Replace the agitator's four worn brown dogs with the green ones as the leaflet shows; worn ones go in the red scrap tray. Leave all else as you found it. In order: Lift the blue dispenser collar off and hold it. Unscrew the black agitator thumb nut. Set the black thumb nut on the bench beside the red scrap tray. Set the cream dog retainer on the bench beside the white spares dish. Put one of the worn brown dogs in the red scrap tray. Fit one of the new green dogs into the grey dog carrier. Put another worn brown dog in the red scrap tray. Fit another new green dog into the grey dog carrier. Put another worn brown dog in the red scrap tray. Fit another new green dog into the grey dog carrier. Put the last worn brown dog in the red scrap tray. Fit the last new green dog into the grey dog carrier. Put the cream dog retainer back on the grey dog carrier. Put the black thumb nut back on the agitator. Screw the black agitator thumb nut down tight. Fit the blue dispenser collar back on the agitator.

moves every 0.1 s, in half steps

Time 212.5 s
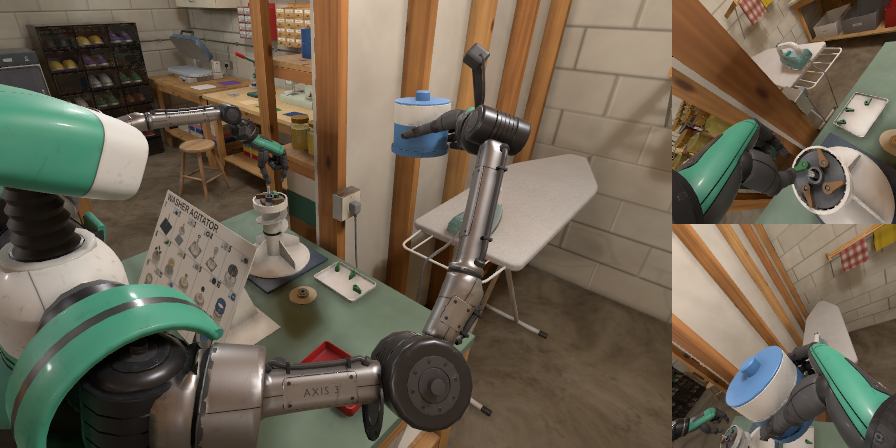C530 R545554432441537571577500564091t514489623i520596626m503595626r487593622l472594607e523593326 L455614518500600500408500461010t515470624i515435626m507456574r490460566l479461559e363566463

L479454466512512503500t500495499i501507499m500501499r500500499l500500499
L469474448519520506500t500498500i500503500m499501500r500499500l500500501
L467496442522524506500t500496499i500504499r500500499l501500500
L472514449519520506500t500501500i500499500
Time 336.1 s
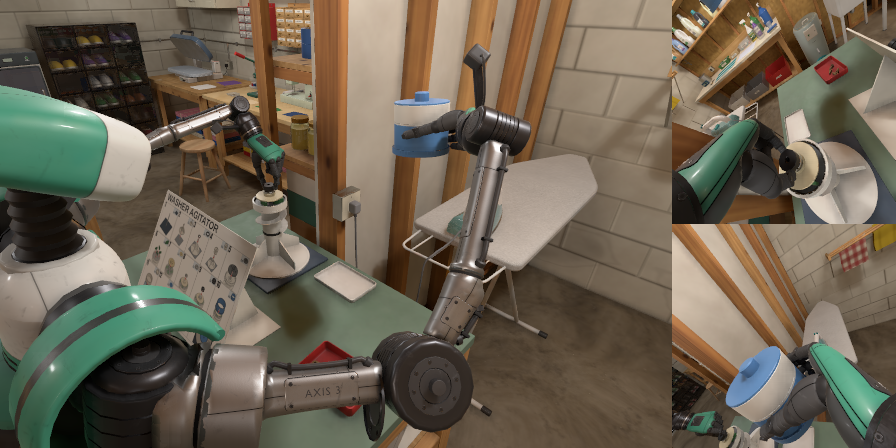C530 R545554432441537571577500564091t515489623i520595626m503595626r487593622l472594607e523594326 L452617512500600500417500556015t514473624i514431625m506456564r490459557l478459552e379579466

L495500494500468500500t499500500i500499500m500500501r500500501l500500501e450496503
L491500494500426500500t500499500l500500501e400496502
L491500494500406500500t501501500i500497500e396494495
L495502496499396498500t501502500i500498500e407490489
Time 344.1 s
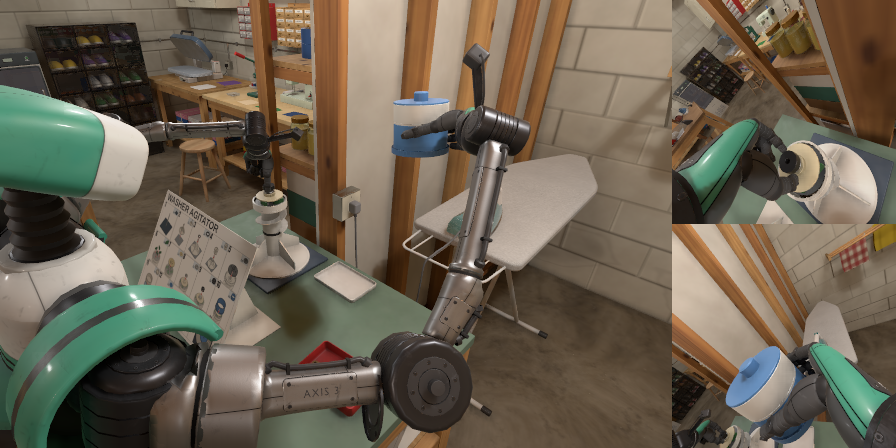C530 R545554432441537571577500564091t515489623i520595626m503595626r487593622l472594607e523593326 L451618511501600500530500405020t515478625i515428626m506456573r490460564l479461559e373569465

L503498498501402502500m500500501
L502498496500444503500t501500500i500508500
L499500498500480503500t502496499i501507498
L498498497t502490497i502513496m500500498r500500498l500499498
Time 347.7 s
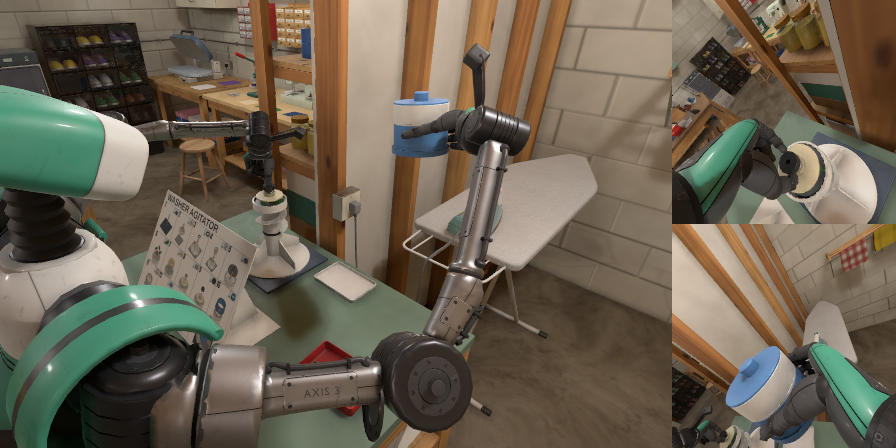C530 R545554432441537571577500564091t515489623i520595626m503595626r487593622l472594607e523593326 L452618511501600500538499408019t514477625i515429626m506457574r491460566l479461560e375568464

L500498497500446503500t500494500i500507500
L499500498500536503500t502499500i501507500e471494502
L496500501500592503500t502495499i501506499
L494500499498608501500t501489497i502512497m500500498r500500498l500499498
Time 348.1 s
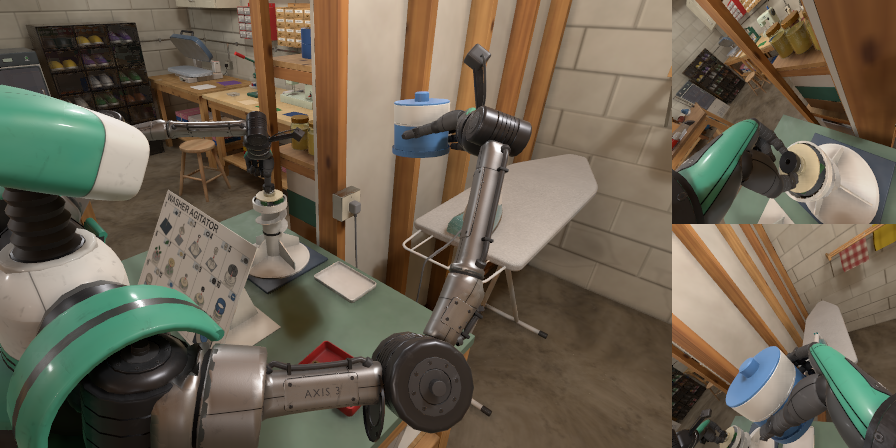C530 R545554432441537571577500564091t515489623i520595626m503595626r487593622l472594607e523593326 L451618511500600500510500400017t516476625i515431626m506457574r491460566l479461560e373568464

L497500500500610500500t500482495i502517495m500500497r500500497l501500497
L499502498500612500500t499483495i502518494m500500497l501500497e418522494
L500500497498608501500t499483495i503518494m500500497r500500497l501500497
L499500498497602500500t499484496m500500497r499500497
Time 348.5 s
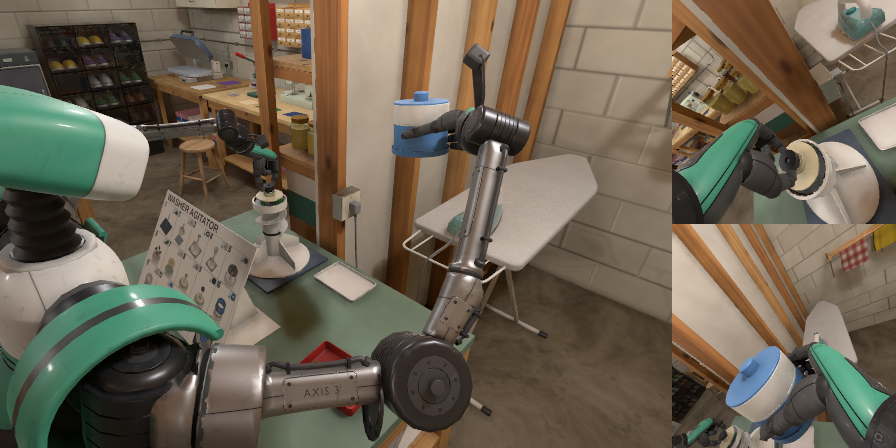C530 R545554432441537571577500564091t515489623i520595626m503595626r487593622l472594607e523594326 L451618511499600500434499424014t514473624i515431626m507457570r491460562l479461556e356573463

L499500498499598498500t500485496i503519495m500500497l500500498
L498500497499598498500m500500497r500500497l500500498
L498500497497598500500
L499500498497602500500t501487497m500500497r500499497l500499498
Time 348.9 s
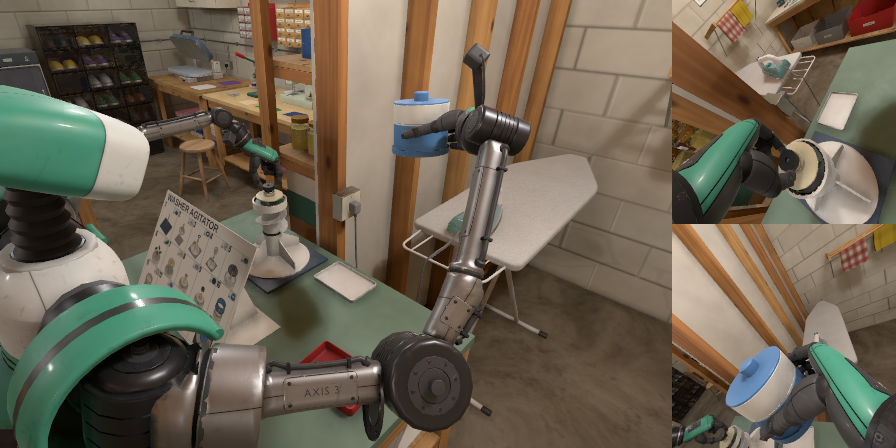C530 R545554432441537571577500564091t515489623i520595626m503595626r487593622l472594607e523593326 L451618511499600501401500487014t514472624i514430626m507457567r491460559l479461554e357577464

L499500498497604500500e581508515
L498500497497598500500
L499500498498592501500m500499498r500499498l500499498
L498498497497562502500t500492498i502512497m500499499r500499499l500500499
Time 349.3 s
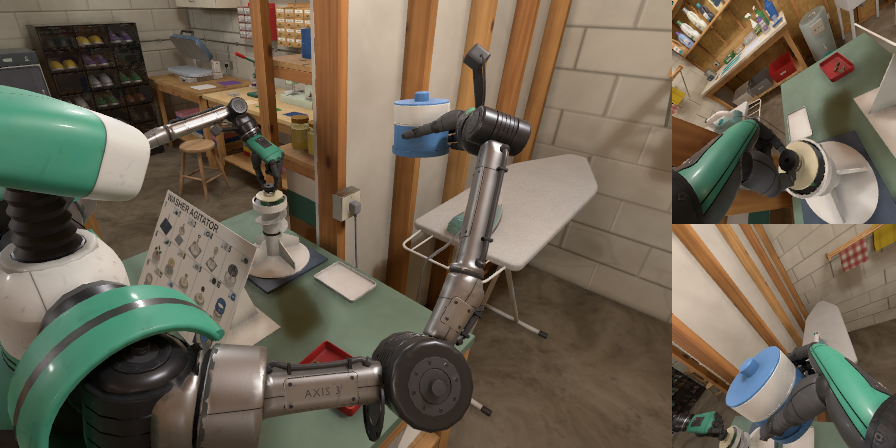C530 R545554432441537571577500564091t515489623i520595626m503595626r487593622l472594607e523593326 L452618512500600501416500554014t514472624i514431626m507456564r490459557l478459552e376579466

L495498496498494501500t500499500i500502500m500500501r500500501l500500501e494498502
L493500498498438501500t500501500i500499500r500501501e413492500
L490500497500410500500t501501500i500498500m500501501l500500501
L495500496500398500500t501502500i500498500
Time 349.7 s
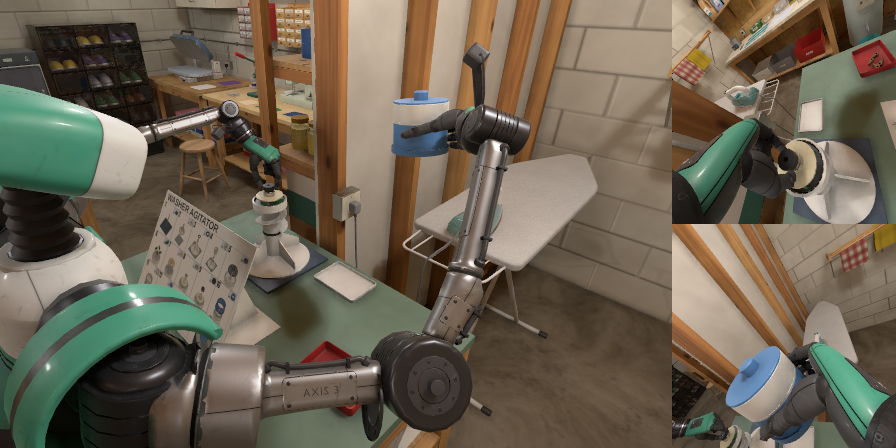C530 R544553432441537571577500564091t515489623i520595626m503595626r487593622l472594607e523593326 L451618511499600501402499521017t513473624i514427626m507457565r490459558l478460553e366577466

L499500496500396497500t501503500i500499500
L502500499500402497500t500505500i500499499m500500503r500500502l500500501
L502500499500404497500t501505500i501500499m500500506l501501504
L500498497500404497500i501500499m500500506r500499505e494478495
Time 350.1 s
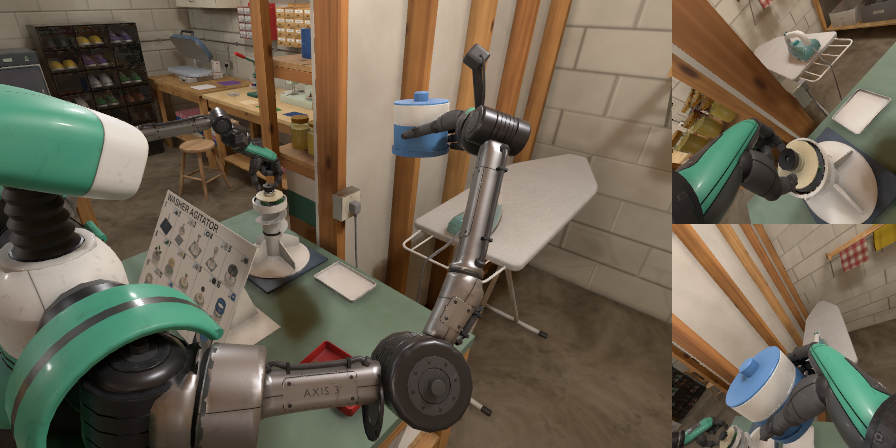C530 R545554432441537571577500564091t515489623i520595626m503595626r487593622l472594607e523593326 L451618511500600500419499442023t514479624i515425625m507457569r490460560l478460555e354576463

L499496496502402499500i500502500m500500505r500500504l500500503
L502496496502398499500i500502500m500500504r500500504l500500502
L503498498502392499500l500500502e562474506
L504498499500388500500r500500502l501501502
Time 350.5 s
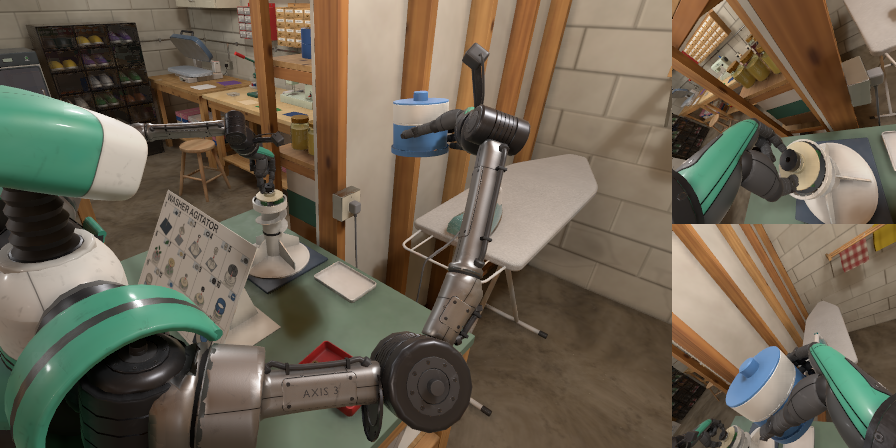C530 R544554432441537571577500564091t515489623i520595626m503595626r487593622l472594607e523593326 L451618510501600500483500402023t515480624i515427625m507457574r490460564l478460558e361570464

L504498499501388502500t500498500i500502500r500500502e600474500
L503498498501388502500t500495500i500504500
L502498496501394502500i500504500
L502500496501430502500t501500500i500504500e577496490
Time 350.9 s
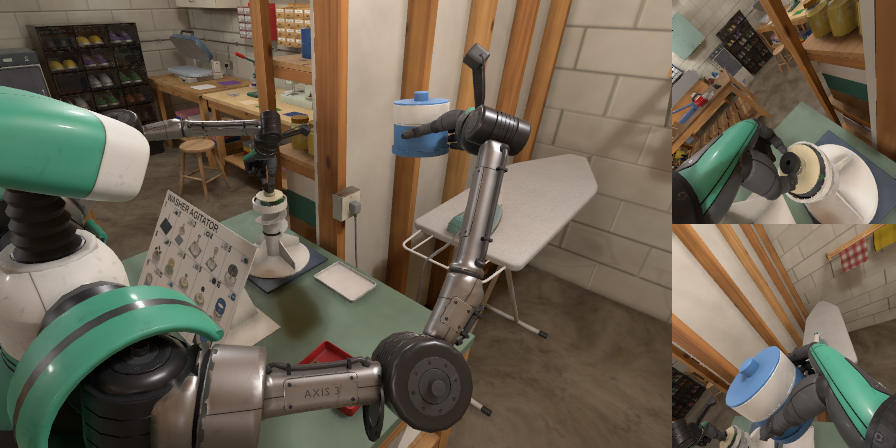C530 R545554432441537571577500564091t515489623i520595626m503595626r487593622l472594607e523594326 L452618510500600500557500418018t514477625i515430625m507457574r490460566l479461559e382567463

L500500497498472501500i500504500
Lt501497500i500502500
L499502498500500500500t501491498i501507498m500499498r500500498l500500499
L500500497m500500497r500500497l500500497
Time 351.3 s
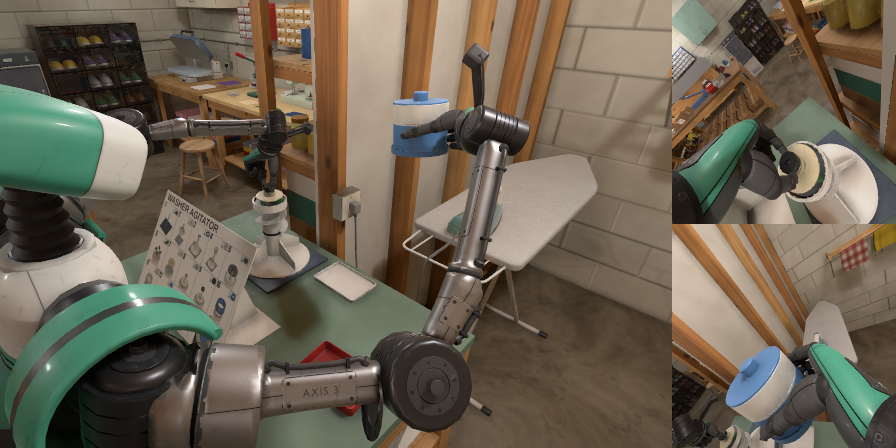C530 R544554432441537571577500564091t515489623i520595626m503595626r487593622l472594607e523593326 L451618510500600500561500421018t515477625i515431625m507457574r490460566l479461559e386567463

Lt501491498i501507498m500500497l501500497
L500498500500504500500m500500497r500500497
L498498501500542500500t500493499i501508499m500500497r500500497l501499498
L498500501500584500500m500500497l500500498
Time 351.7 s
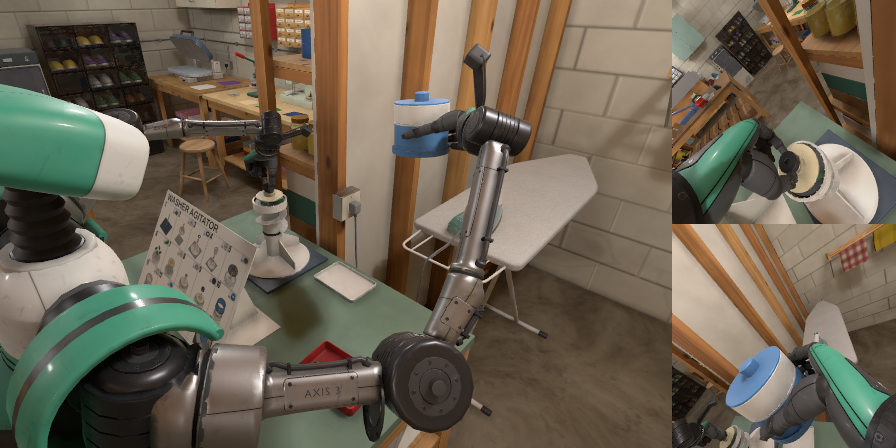C530 R545554432441537571577500564091t515489623i520595626m503595626r487593622l472594607e523593326 L452618510500600500551500414017t515475624i515431625m507457570r491460562l479461556e382567463

L497500500500606500500t500491498i501509498m500500497r499500497l500500498e398504506
L497500500498610501500i501509498m500500497l500500498
L497500500498610501500t501489498i502511497m500500497r500499497l500499498
L497500500499610498500t500489498i502513497m500500497l500499498
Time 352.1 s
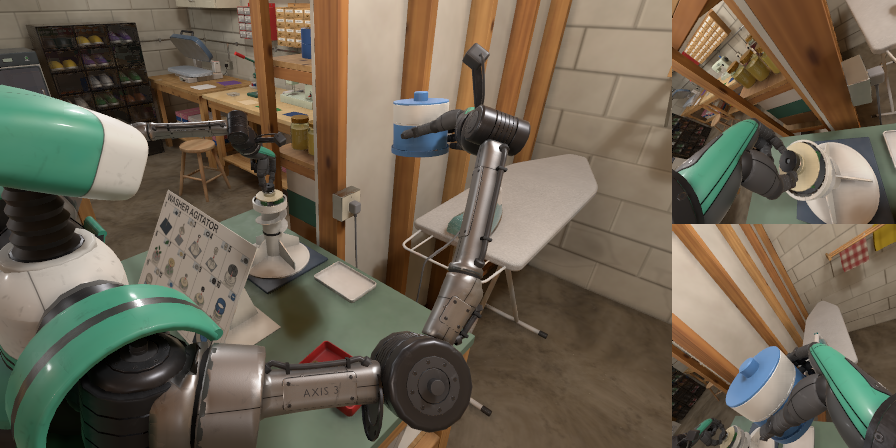C530 R545554432441537571577500564091t515489623i520595626m503595626r487593622l472594607e523593326 L451618511499600500463500407015t516474624i515431625m507457566r490459558l479460553e362570464

L497500500499606498500t500487497i503515496r500499498
L499502498499600498500t500486497i503517496m500499498l500499499e466518495
L499502498497596500500r499499499l500499499
L498500497497594500500i502516496m500499499
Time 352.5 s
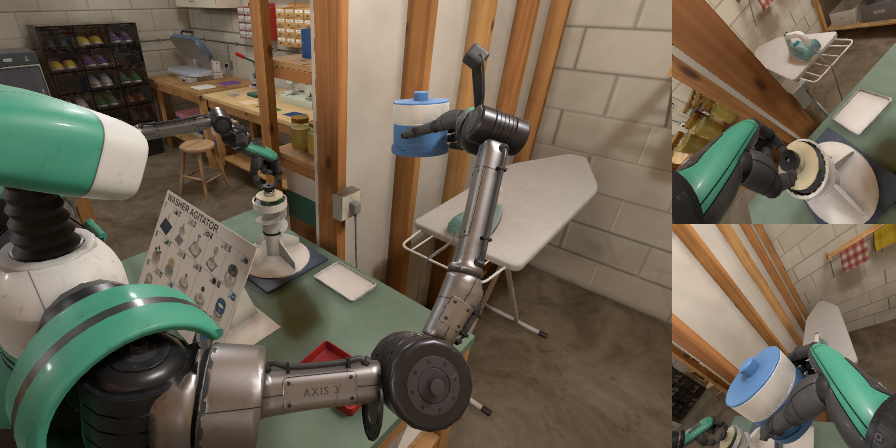C530 R545554432441537571577500564091t515489623i520595626m503595626r487593622l472594607e523593326 L451618511499600501410500457015t515473624i516430626m507456563r490458557l478459552e354574463

L499500498497596500500t500488497r500499499l500499499
L499500498497602500500
L498500497497606500500
L499502498497600500500
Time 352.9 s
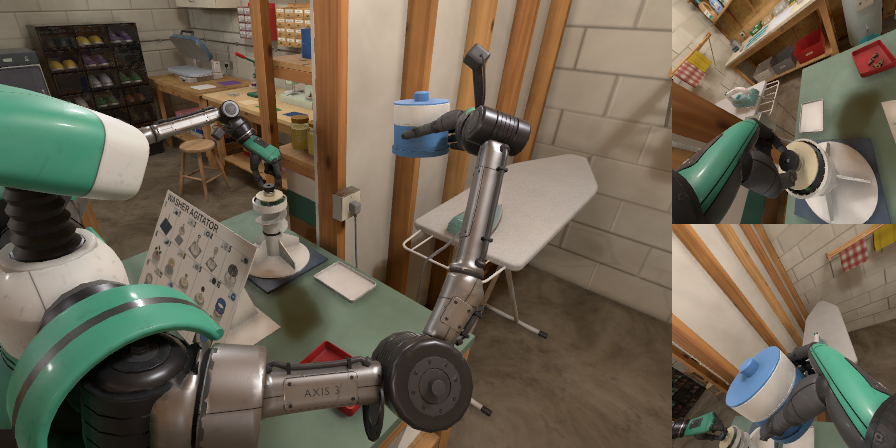C530 R545554432441537571577500564091t515489623i520595626m503595626r487593622l472594607e523593326 L452618512500600501405500530015t515472624i515430625m507455563r490458556l478458551e366578466

L499502498498590501500t501489497r500499500
L496500498498542501500t500495499i501508499
L495500496498472501500t501500500i500499500r500501500
L493500498498426501500t500501500r500501500
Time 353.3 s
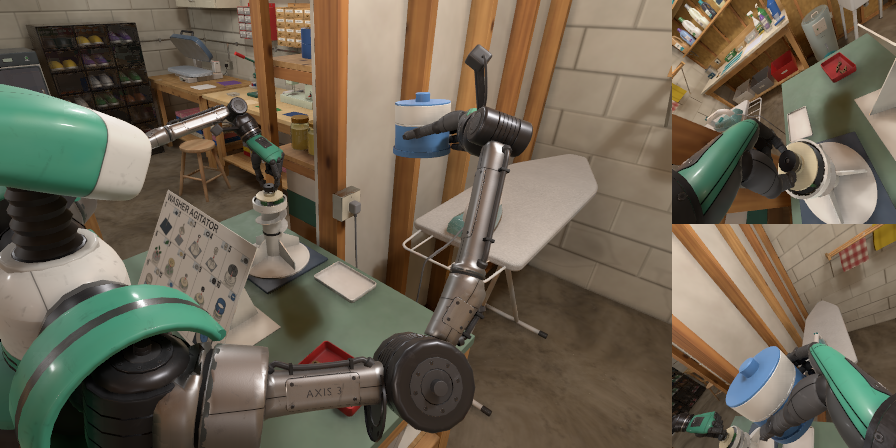C530 R545554432441537571577501564091t515489623i520595626m503595626r487593622l472594607e523593326 L452618511500600500408500540017t514474624i515429626m507455563r490458556l478458551e376579466

L493500498500406500500t501501500i500498500
L495500496502398499500t501502500i500499500e404488489
L499500496502396499500t500503500i500498500
L500498497500398497500t500503500
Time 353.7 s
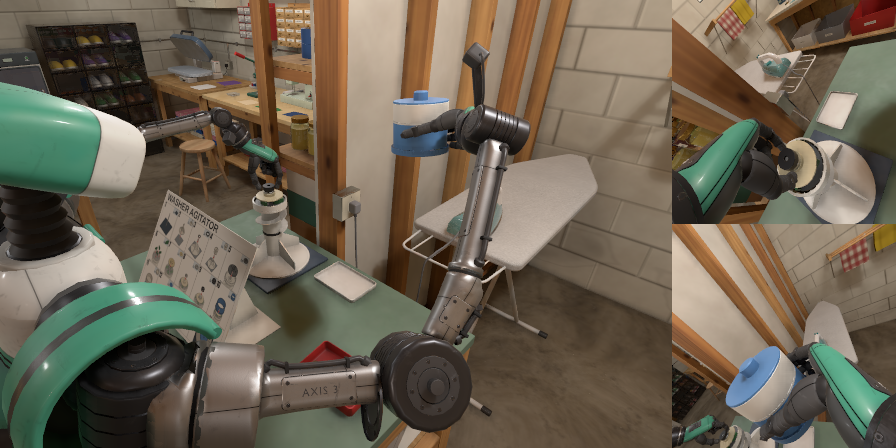C530 R544554432441537571577500564091t515489623i520595626m503595626r487593622l472594607e523593326 L451618511499600500405499468021t515476624i515425626m507455563r490458556l478458551e357577464

L502500499500402497500
L502498499502402499500t500502500m500500501e502480496
L502498496502400499500t500502500i500502500m500501505r500502503l500501501
L503496498502394499500t500502500m500500506r500501506l501502505
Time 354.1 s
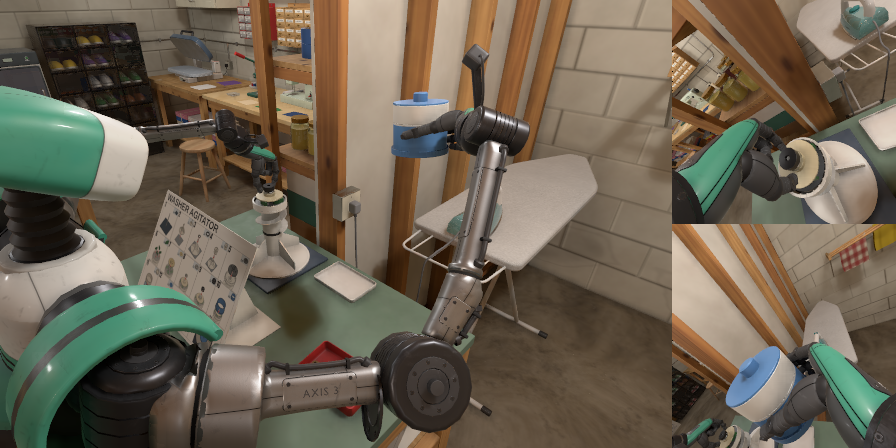C530 R544554432441537571577500564091t515489623i520595626m503595626r487593622l472594607e523594326 L451618511500600499452499412023t514478624i515425626m507456566r490459558l478459551e356574463

L505494496502390499500m500500506l500502504e569470506
L503498498503388500500m499500506r500500504l501502506
L503496498503388500500t500496500i500506499m499501506r500500505l500501505
L503500498501388502500i500507499e610490493
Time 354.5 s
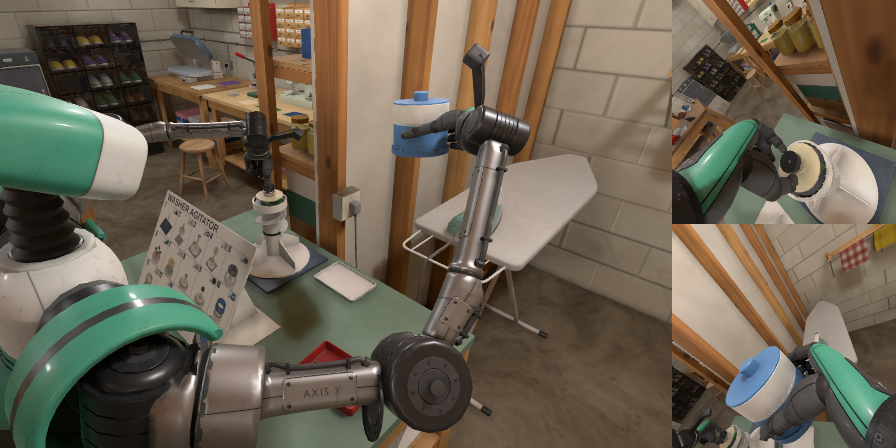C530 R544554432441537571577500564091t515489623i520595626m503595626r487593622l472594607e523593326 L451618510501600499532499405020t514477624i515429625m506457573r490460564l479461558e373569465

L503500498501424502500i500506500m500500502
L502500499501508502500t501501500i500504500
L499498498500578500500t502497499e425502506
L494498499500606500500t502490498i502509498m500500498r500500498l501499498
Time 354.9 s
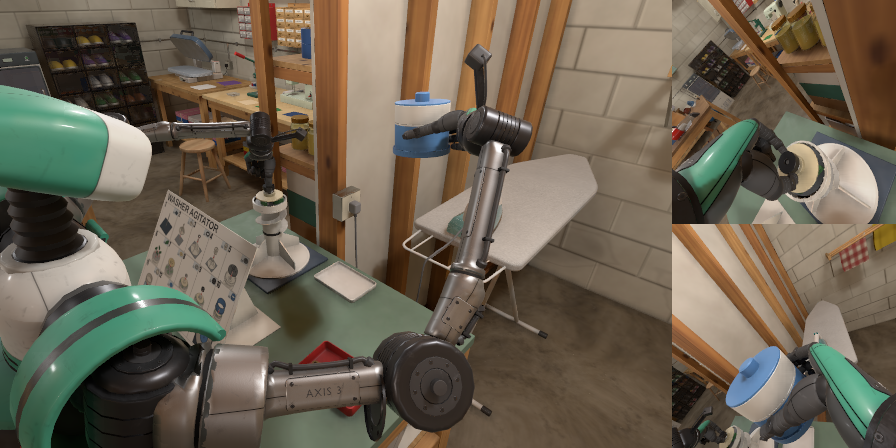C530 R545554432441537571577500564091t515489623i520595626m503595626r487593622l472594607e523594326 L451618510500600499516499401018t515476624i515431626m506457574r490460566l478461559e375569464

L496498498500612500500t501484497i502515496m500500497r500500497
L499500498500612500500t500485497m500500497l501499497e414522495
L502500499499610498500t499486497i502517495m500500497r500500497
L500500497499604498500m500500497r500500497l500500498
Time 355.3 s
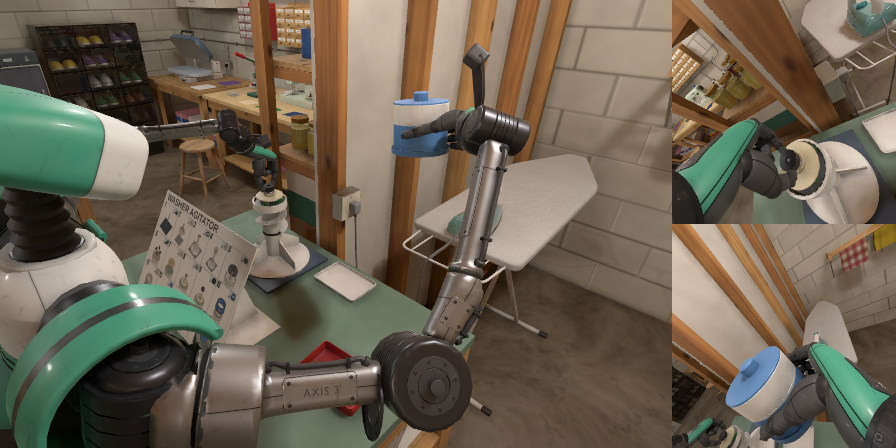C530 R545554432441537571577500564091t515489623i520595626m503595626r487593622l472594607e523593326 L451618511499600500447499415014t516473624i514431625m506457571r490460563l479460557e357574464

L499500498499600498500m500500497l500500498
L499500498499598498500m500500497r500500497l500500498e497514502
L499500496499596498500t500488497m500500497l500499498
L499500496497600500500
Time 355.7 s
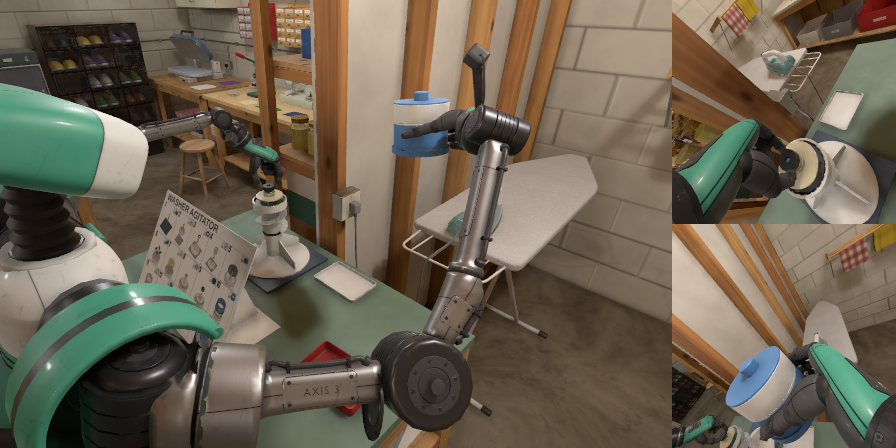C530 R545554432441537571577500564091t515489623i520595626m503595626r487593622l472594607e523593326 L451618511499600501404499473014t515472624i514430626m506457567r491460560l479460554e356577464

L499500498497604500500m500500497r500499497l500499498
L499500498497602500500
L498500497497594500500e608500504
L498498497497576500500t501492498i502514497m500499499l500500499
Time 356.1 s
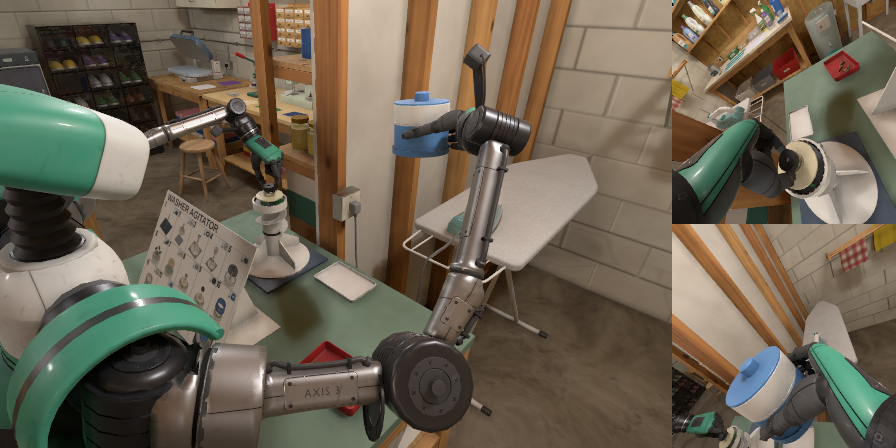C530 R545554432441537571577500564091t515489623i520595626m503595626r487593622l472594607e523593326 L452618512500600501414500551014t514472624i514430626m506457564r491459557l478459552e374579466

L498498497498514501500t501497499i501505499m500499500r500500501l500500501
L495500496498450501500t501500500i500499500m500500501l500500501
L492498496500416500500t501500500i500497500e392492498
L492498496500402500500t501501500i500498500
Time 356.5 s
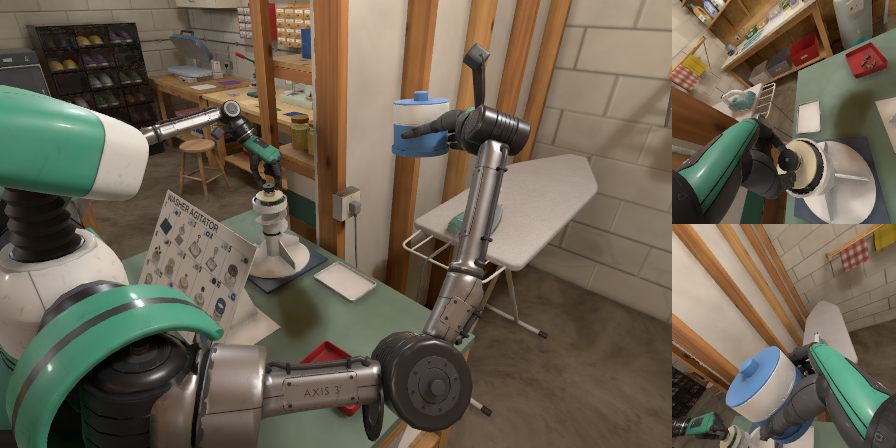C530 R544553432441537571577500564091t515489623i520595626m503595626r487593622l472594607e523593326 L451618511499600500401499517017t514473624i514426626m506456565r491459558l478459553e368578466

L496500495500396500500t501503500i500499500
L500500497502400499500t500504500i500499500
L502500499500404497500
L502500499500404497500
